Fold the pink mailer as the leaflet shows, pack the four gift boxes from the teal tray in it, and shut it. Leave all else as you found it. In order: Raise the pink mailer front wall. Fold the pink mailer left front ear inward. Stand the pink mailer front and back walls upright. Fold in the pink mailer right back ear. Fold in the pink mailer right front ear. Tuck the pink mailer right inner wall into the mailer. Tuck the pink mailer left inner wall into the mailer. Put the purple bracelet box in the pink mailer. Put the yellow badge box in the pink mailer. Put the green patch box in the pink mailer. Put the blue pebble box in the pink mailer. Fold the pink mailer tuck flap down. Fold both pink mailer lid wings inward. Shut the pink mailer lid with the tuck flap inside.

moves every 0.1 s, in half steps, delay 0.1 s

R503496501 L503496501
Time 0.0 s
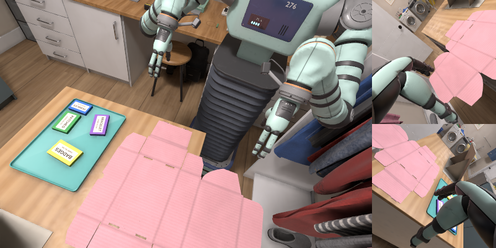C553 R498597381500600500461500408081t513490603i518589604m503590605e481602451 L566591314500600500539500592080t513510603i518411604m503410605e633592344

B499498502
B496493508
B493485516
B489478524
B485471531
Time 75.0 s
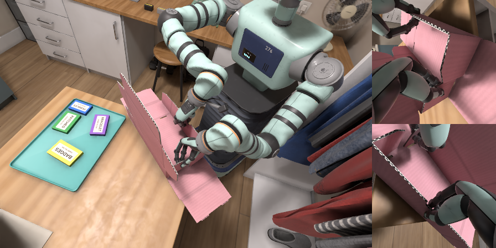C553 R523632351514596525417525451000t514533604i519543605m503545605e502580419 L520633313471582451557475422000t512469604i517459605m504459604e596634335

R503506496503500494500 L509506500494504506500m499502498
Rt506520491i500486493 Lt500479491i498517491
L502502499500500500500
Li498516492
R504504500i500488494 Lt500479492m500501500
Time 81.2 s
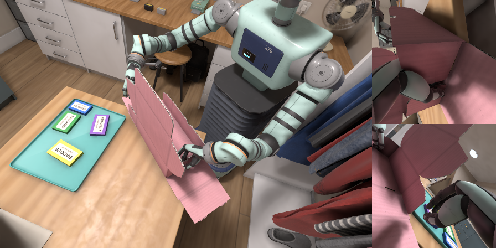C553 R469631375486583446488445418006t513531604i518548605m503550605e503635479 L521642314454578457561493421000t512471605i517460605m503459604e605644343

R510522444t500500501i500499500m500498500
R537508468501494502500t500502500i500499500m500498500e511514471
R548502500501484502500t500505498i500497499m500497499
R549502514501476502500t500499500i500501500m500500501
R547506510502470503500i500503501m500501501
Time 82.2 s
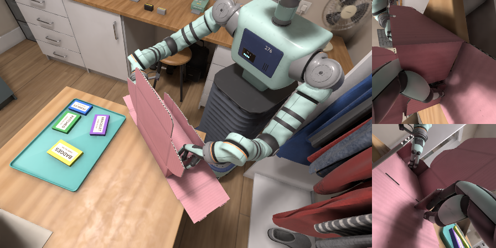C553 R484640365502583444524445420004t513532604i518548606m503548606e503635472 L521642314454578457561493421000t512470605i517460605m503458604e605644343

R529498461507468517500
R522496458507472517500i500499500
R513494458505478518500m500501500
R507496459504484516500
R499498462504490511500
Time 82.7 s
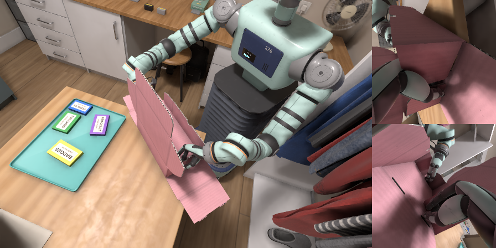C553 R491641354505586449553454428003t513532604i518548606m503547605e500630458 L521642314454578457561493421000t512470605i517460605m503458604e605644343

R499496473504494507500
R499496489
hold
hold
hold
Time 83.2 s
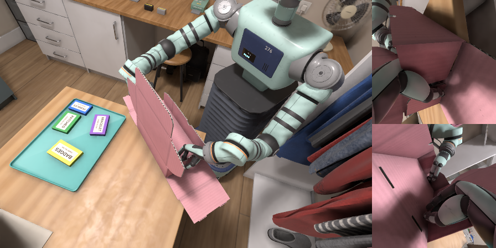C553 R490641349502587451559460430003t513532604i518548606m503548605e499626450 L521642314454578457561493421000t512470605i517460605m503458604e605645343

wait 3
R502496520501506497500
R502494554501512493500m501501500
R490496572498518492500
R470498569496522493500
R470500549498518497500
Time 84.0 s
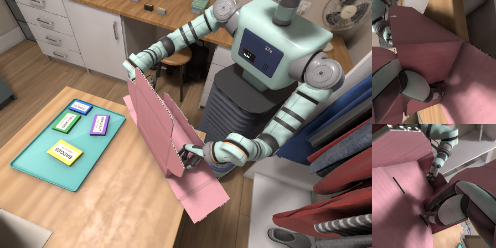C553 R489640358501587451551457426004t513532604i518548606m504548605e499629462 L521642314454578457561493421000t512470605i517459605m503458604e605645343

R486500519499508498500m499499500
hold
hold
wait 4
R499498498
hold
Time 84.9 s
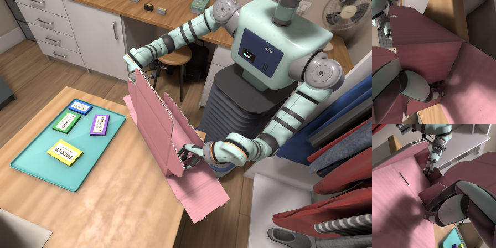C553 R485640364499586449544455422003t513532604i518548606m503548605e499630469 L521642314454578457561493421000t512470605i517460605m503458604e605644343

hold
R502496508
R499490544501504502500
R499480581502508503500 Lt507483494i500504499m500502499
R518474593500510504500e512498592
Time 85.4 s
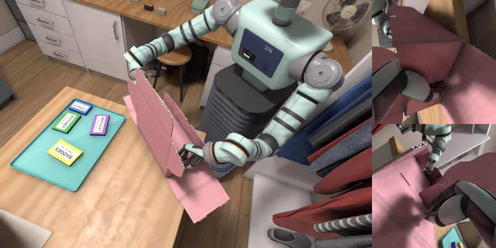C553 R484639369497586450543456422003t513532604i518548606m503548605e499630473 L521642314454578458561493421000t512470605i517459605m503458604e605645343

R544470588501510502500e519498592
R569470569501510502500e520494581
R586478551502508503500e522496563
R592496529503508501500e524510539
R585516510503508501500e528528514
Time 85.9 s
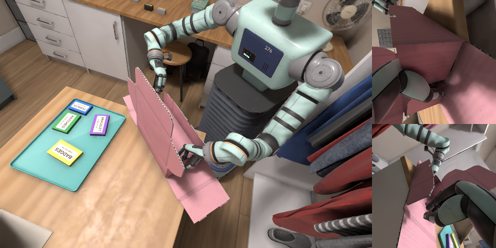C553 R497633390489586451537458417003t513532604i518548606m503547605e504629496 L521642314454578457561493421000t512470605i517460605m503458604e605644343

R555534492
R520542482500502500500
R491528475
R469508474502500499500
R460500474
